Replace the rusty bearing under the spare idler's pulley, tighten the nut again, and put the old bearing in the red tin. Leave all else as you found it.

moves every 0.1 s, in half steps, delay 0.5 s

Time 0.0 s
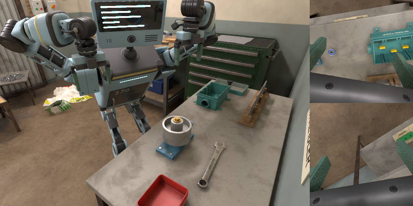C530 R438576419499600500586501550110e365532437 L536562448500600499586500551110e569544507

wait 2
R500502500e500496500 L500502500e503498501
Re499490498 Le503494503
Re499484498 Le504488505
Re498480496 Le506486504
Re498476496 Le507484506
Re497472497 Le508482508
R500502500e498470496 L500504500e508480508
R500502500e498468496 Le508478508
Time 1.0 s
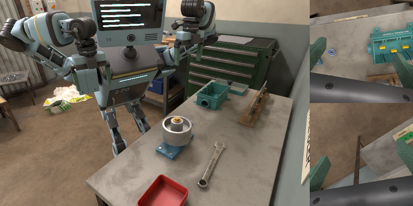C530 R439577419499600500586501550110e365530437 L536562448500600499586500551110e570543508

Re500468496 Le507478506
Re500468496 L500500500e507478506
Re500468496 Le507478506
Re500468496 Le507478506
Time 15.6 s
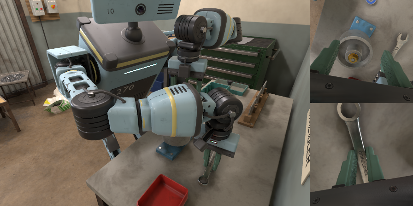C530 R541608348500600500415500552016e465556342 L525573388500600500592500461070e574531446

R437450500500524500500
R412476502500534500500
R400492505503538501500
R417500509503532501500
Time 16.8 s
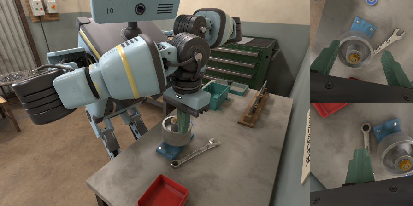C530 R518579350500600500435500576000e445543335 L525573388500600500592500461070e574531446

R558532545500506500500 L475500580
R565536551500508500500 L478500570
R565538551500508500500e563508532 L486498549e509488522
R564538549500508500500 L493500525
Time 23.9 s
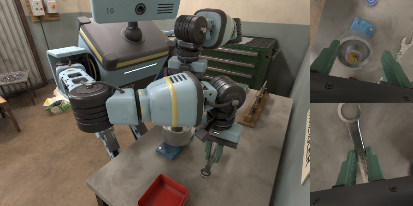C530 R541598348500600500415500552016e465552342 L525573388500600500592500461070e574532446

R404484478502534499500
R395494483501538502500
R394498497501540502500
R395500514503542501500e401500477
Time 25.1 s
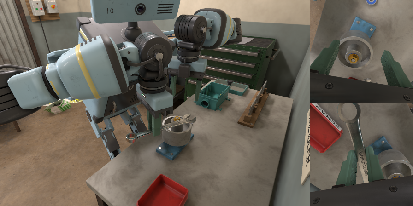C530 R494578353500600499464501593016e422542332 L525573388500600500592500461070e574532446

R495534509
R502516499
hold
R501500502
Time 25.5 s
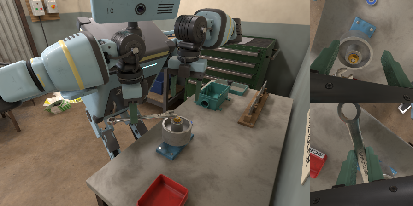C530 R481582368501600499487501599016e414541333 L525573388500600500592500461070e574532446

hold
R503500501
R509500505500502500500
R514500507
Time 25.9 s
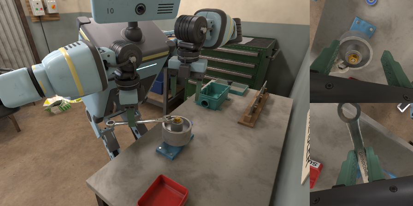C530 R480586369500600500488500599016e414543332 L525573388500600500592500461070e574532446

R514500507
R513500505
R513500505
R512498508
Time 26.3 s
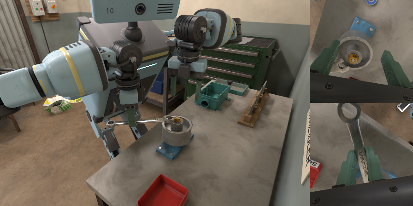C530 R481586369500600500489500599016e415543332 L525573388500600500592500461070e574532446

R507498506
hold
hold
R504500505
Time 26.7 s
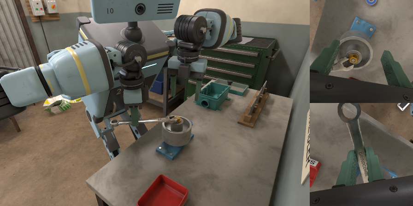C530 R484587370500600500490500599016e418543332 L525573388500600500592500461070e574532446

R509500507500498500500
R514500507
R514498507
R508498499500492500500
R507498491502484499500
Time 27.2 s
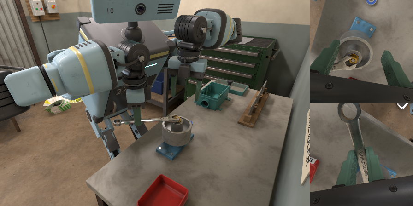C530 R485587371500600500490500599016e420543332 L525573388500600500592500461070e574532446

R508500483501478497500
R509500481501476497500
R511500476499472498500e498502501
R514500470499468498500
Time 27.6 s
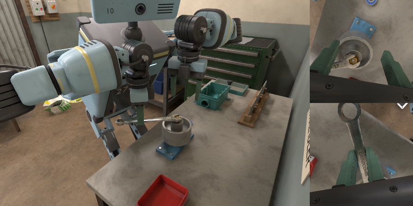C530 R487587372500600499490501599016e423542332 L525573388500600500592500461070e574532446

R517500469499466498500
R519500468499466498500
R520500470499466498500
R521500472498468496500
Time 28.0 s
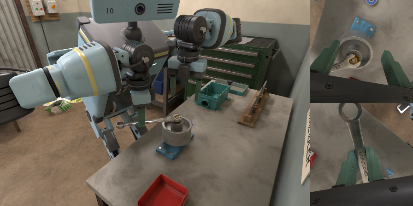C530 R488587369500600500478500598017e422544332 L525573388500600500592500461070e574532446

R521500474498468496500
R522500475499470498500
R520500481499472498500
R519500483499476498500
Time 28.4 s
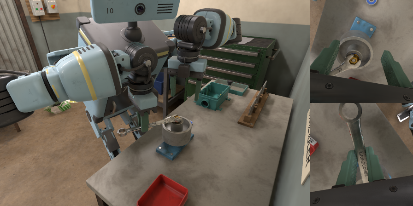C530 R491586362499600500454499589017e422546331 L525573388500600500592500461070e574532446

R516500487500480500500
R513500490500484500500
R509500496499490498500
hold
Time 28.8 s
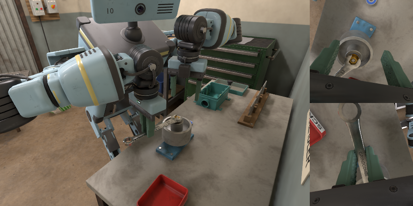C530 R495587356500600500436500577016e424547331 L525573388500600500592500461070e574532446

R501498502500498500500
hold
hold
R492500492500500500500e492494501
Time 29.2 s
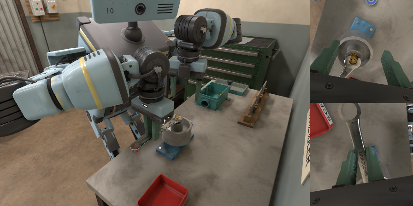C530 R498587353500600500426500567016e425548331 L525573388500600500592500461070e574532446

R485498480500502500500
R482490473
R486482473
R508466483500498500500
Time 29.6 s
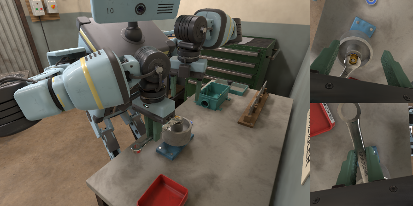C530 R498587353500600500426500567016e425548331 L525573388500600500592500461070e574532446

R537454495500496500500
R568468502500492500500
R590490503500490500500
R601500503497488499500e593488519
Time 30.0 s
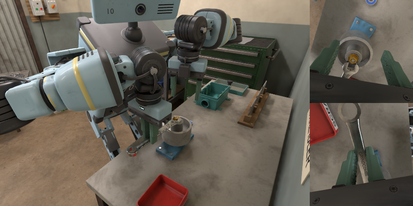C530 R495585348500600500426500567016e421547331 L525573388500600500592500461070e574532446

R601502503497488499500e593490526
R601500503499490498500e591494531
R598506502499490498500e589496536
R591524500499490498500
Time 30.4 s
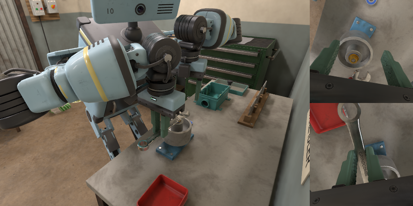C530 R508578348500600501423499563016e435544333 L525573388500600500592500461070e574532446

R577550502499490498500
R548574501
R522592500499498498500
R504598498e501546491
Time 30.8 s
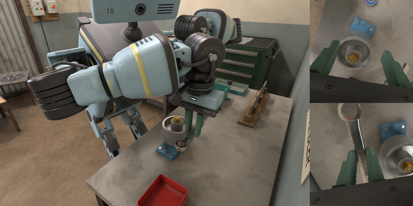C530 R530579348500600500418500557016e455542339 L525573388500600500592500461070e574532446

R499596498e492542491
R498576501
R499552503500498500500
R500534500
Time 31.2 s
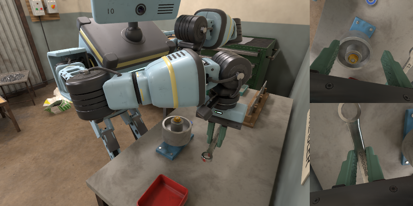C530 R541591349500600500415500553016e465547343 L525573388500600500592500461070e574532446

R500524500
R500510500
R500502500
hold
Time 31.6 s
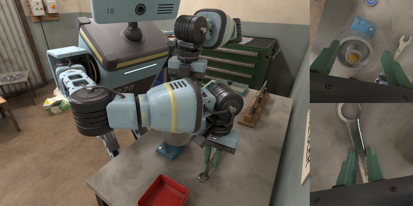C530 R541611348500600500415500553016e464558342 L525573388500600500592500461070e574532446

hold
R500500500500500500519
hold
hold
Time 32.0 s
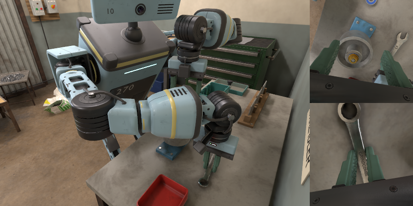C530 R541614348500600500415500552016e464560342 L525573388500600500592500461070e574532446

hold
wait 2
R500490500
R500472500
R500448500
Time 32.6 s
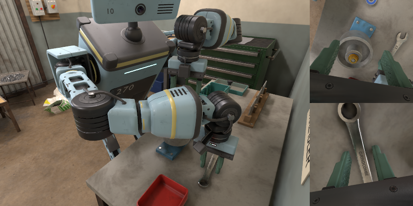C530 R542614348500600500415500552035e464560342 L525573388500600500592500461070e574532446

R500428500
R500418500e505456507
R500414500e506450508
R496416500500506500500e501454508
R486420497500512500500e493460503
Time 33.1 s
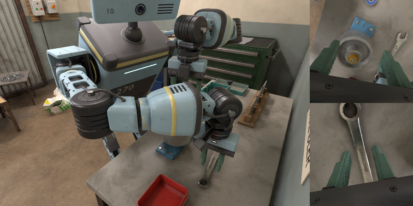C530 R541610348500600500415500552035e464558342 L525573388500600500592500461070e574532446

R464432491500526500500e472468490
R437452485500548500500e444472476
R417472483503564501500 L498502496500520500460
R405488481503572501500 L494498492500556500500
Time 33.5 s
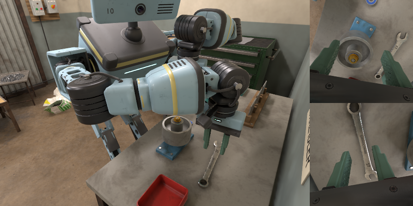C530 R541590348500600500416501554035e465547343 L525573388500600500592500461070e574532446

R400498479502574499500 L493500488500588500500e493516483
R399500477500576500500 L491502484500604500500e490516481
R400500479501576502500 L491500484500612500500e490518481
R401500481503576501500 L492500486500614500500e490520481
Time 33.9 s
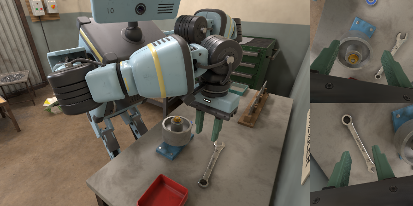C530 R531579346500600499432501574035e458542341 L525573388500600500591500460069e574532446

R400500479503576501500 L491500484500614500500e490520482
R398500480501576502500 L491500484500614500500e488518481
R400500479501576502500 L491500484500614500500e489518483
R403502480501574502500 L494500485500614500500e489516485
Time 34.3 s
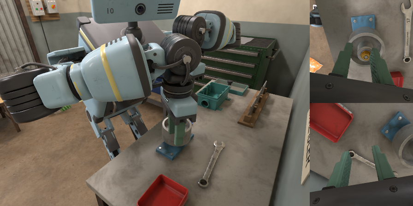C530 R507578341501600499489501599035e432542333 L523573385500600500536500407030e572536442

R417500483500564500500 L491500484500614500500e487514484
R441500488501546502500 L491500484500614500500e487514486
R466500492501526502500 L491500484501614502500e484512483
R488500497 L494500485501614502500e488512488
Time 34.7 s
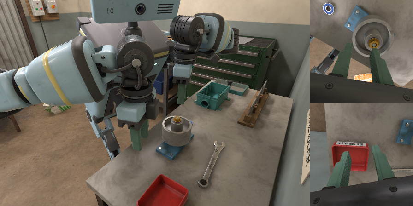C530 R485578337500600500545500589035e410543333 L521573381500600500453500411030e570540437

R497500499500502500500 L492512486498608501500e490498491
L492530486498598501500e498478505
L496544491500570500500e502492504
L498548496500532500500e508514503
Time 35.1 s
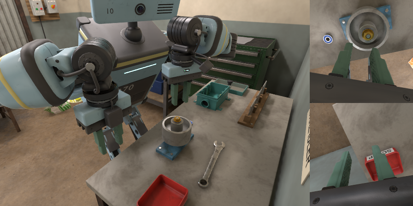C530 R471578334500600500574500567035e397545335 L519573378500600500403500478030e566543434

L500548500500508500500
L500534500
L498520501
hold
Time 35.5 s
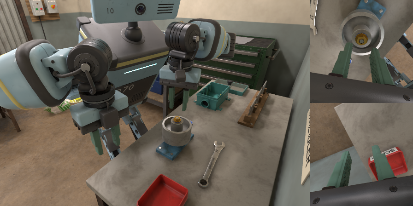C530 R471578334500600500575500567035e397545335 L518579375500600500411500546030e565542433

hold
hold
L503500501
L503502501500502500478
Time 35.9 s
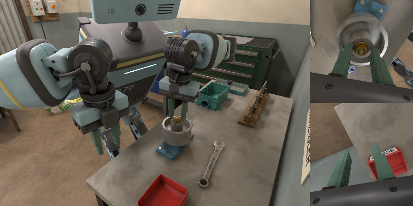C530 R471578334500600500575500567035e397545335 L518587375500600500413500549030e566546433

hold
hold
hold
L500500500500494500500
L500500500500464500500
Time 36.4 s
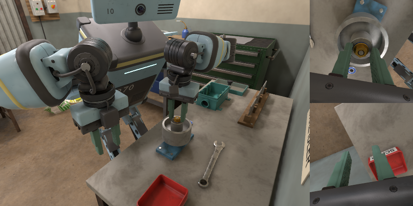C530 R471578334500600500574500567035e397545335 L518587375500600500413500549030e567546433

L500500500500428500500
L502500499500404500500e502488506
L502500499500394500500
L502500499499390498500e500480506
